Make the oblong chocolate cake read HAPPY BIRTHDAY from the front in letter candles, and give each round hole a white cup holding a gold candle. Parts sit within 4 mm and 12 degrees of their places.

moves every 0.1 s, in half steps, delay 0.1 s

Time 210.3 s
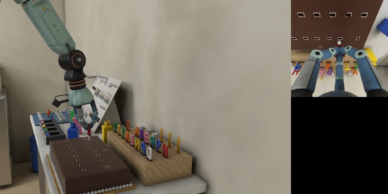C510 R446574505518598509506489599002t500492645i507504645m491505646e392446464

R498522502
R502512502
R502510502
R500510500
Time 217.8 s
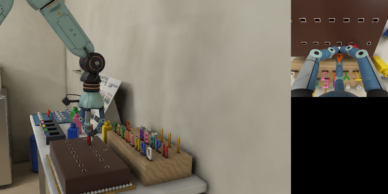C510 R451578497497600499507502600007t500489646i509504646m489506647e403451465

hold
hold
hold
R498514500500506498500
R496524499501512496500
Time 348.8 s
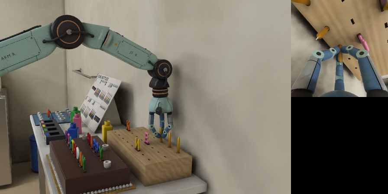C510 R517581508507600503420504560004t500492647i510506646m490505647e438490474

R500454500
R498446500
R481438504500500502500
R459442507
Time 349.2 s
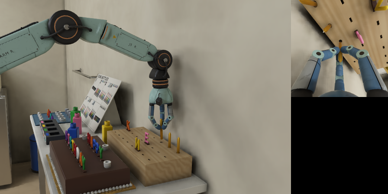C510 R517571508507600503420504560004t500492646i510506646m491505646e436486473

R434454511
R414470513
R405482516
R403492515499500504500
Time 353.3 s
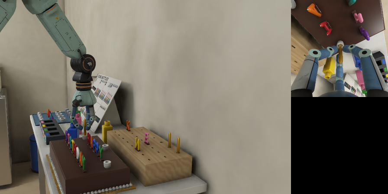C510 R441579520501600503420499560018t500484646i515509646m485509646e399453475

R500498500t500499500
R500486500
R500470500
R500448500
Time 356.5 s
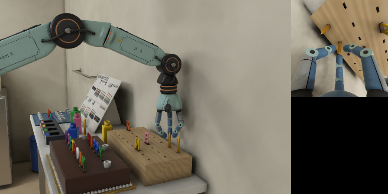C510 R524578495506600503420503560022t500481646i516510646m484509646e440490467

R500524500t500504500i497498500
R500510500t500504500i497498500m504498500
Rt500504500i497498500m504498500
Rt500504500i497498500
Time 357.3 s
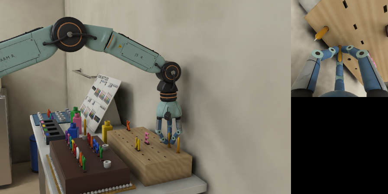C510 R524583495506600503420503560007t500490647i511507647m490506647e442493467

R500488500t500508495i489493493m512493492
R500476500t500509495i488493492m512493492
R500466500
R500454500
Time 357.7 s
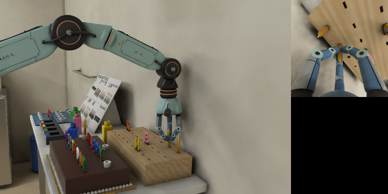C510 R524579495506600504420503560005t500490646i510506646m491505646e441491467

R496444499m511494493
R476442499
R452444498
R426456496498500502500
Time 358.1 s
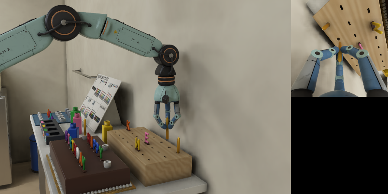C510 R520567495507600504420503560005t500490646i510506646m491505646e437484466

R406472495
R398484496
R396492494499500504500
R396500494
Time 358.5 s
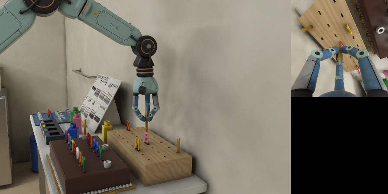C510 R500562494506600503420503560005t500490646i510506646m491505646e424466464

R396506494
R400514495497500504500
R406522495
R422528498
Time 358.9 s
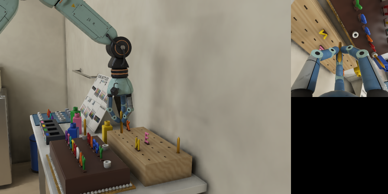C510 R478564493505600502420503560005t500490646i510506646m491505646e410454462

R440532496
R462532497499500504500
R482526500
R494514499
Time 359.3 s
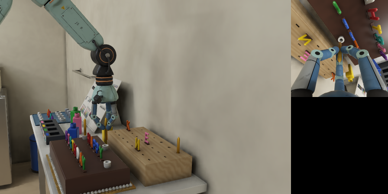C510 R466570492503600502420502560005t500490646i510506646m491505646e405451462

R498504500
R500500500
hold
R502502500
R500510498
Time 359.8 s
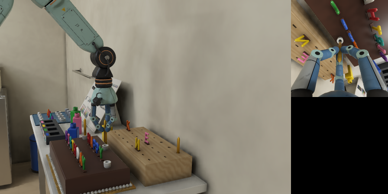C510 R466572492503600502420501560005t500490646i510506646m491505646e405452462

R501518496
R500516498
R502512502
R500510502
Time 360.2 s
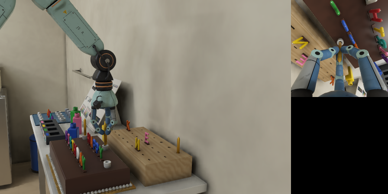C510 R466574492503600502420501560005t500490646i510506646m491505646e407453462

R500510500
R500506500
hold
hold
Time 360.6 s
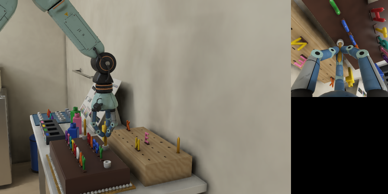C510 R466576492503600502420501560005t500490646i510506646m491505646e408454463

R500506500
R500512500i490494494m511495493
R500512500
R500508500t500506496i492495495m508496495
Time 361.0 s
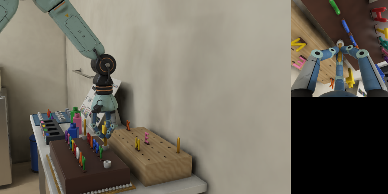C510 R466578492503600502420501560005t500491646i510506646m491505646e409454463

Rt500502499i497498499m503498499
Rt500499500i501500500m499500500
Rt500497500i503502500m497501500
Rt500495500i504503500m496502500
Rt500491500i507504500m493504500
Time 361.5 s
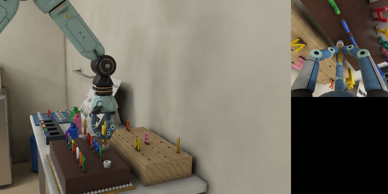C510 R466579492503600502420501560009t500488646i512507646m489506646e409454464

Rt500493501i505503501
Ri502501501m496503501
R500498500t500499500
R500486500
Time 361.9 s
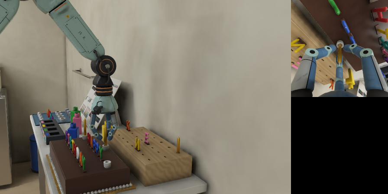C510 R466579492503600502420501560023t500481647i517510647m484509646e409455464

R500470500
R500448500
R504432499
R529430496
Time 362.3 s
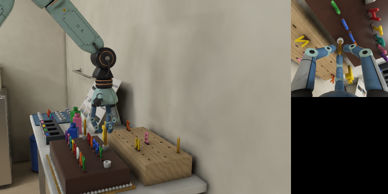C510 R466570492503600502420501560022t500481646i516510647m483510647e406452462

R558444492
R584464487500500500500
R603482484
R609496482500500498500
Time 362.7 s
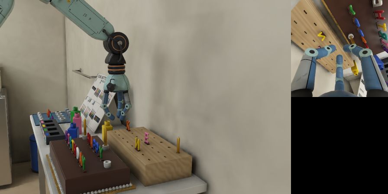C510 R480559490503600502420501560022t500481646i516510647m483510647e407452460

R609506482
R609512482503500496500
R607516484
R605518484501500496500
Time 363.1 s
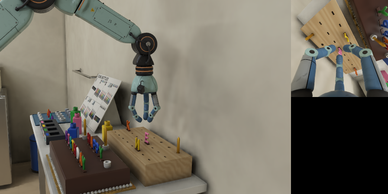C510 R504560486504600503420501560022t500481646i516510647m483510647e422464460

R603522486
R590526488501500496500
R574528488
R551526493
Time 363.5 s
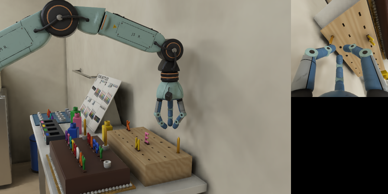C510 R525565483505600503420502560022t500481646i516510647m483510647e438482460

R529522496
R512512498
hold
R500500500500500498500
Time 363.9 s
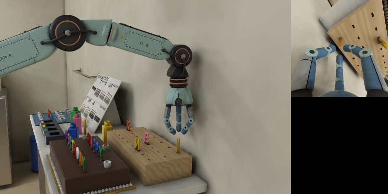C510 R530569482506600503420503560022t500481646i516510647m483510647e443492460

hold
hold
R500520500
R500542500
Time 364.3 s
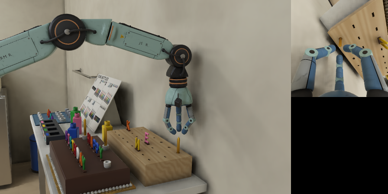C510 R530569482506600503420503560022t500481646i516510647m483510647e443491460

R500556500
R500556500t500504501i495497500m505497500
R500544500
R500524500t500505500i495497500m505497500
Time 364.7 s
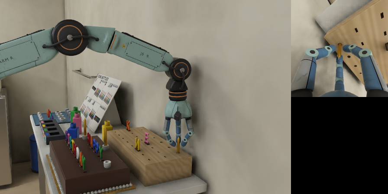C510 R530581481506600503420503560019t500482647i514509647m485509647e445495460

R500508500t500506499i495497499m505497499
Rt500506500i495497500m505497500
Rt500505500i495497500m505497500
Rt500501500i498499499m502499499
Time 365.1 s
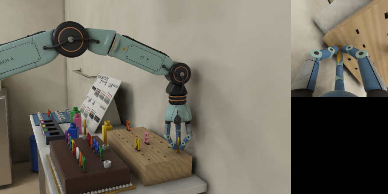C510 R530583482506600503420503560007t500488647i510506647m490506647e445496460

Rt500504497i493496495m507496495
Rt500508495i489493492m511494492
R500496500t500510494i488493492m512493492
R500488500t500509495
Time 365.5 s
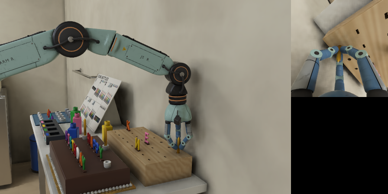C510 R530583482506600503420503560005t500489646i509505646m491505646e445496460

R500476500
R500464500
R500454500
R496448497
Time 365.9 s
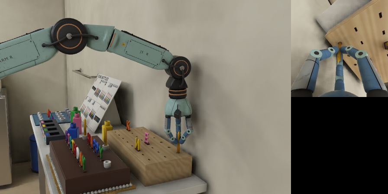C510 R530576482506600503420503560005t500489646i508505646m491505646e444494460

R472454486
R441466474
R418478463500500502500
R409490458
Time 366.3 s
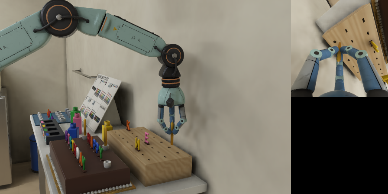C510 R522568478507600503420503560005t500489646i508505646m491505646e438482458

R405496457
R405498457497500504500
R405502455
R407504455
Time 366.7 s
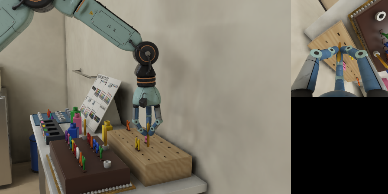C510 R501567468506600503420503560005t500489646i508505646m491505646e425464454

R407506457
R409508458499500504500
R422510465
R437512471497500504500
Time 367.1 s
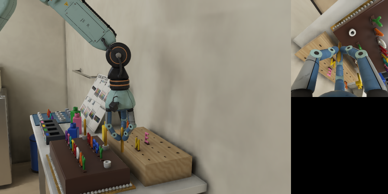C510 R481569459505600503420502560005t500489646i508505646m491505646e412453449

R458514480m510493494
R475514489
R489510494
hold
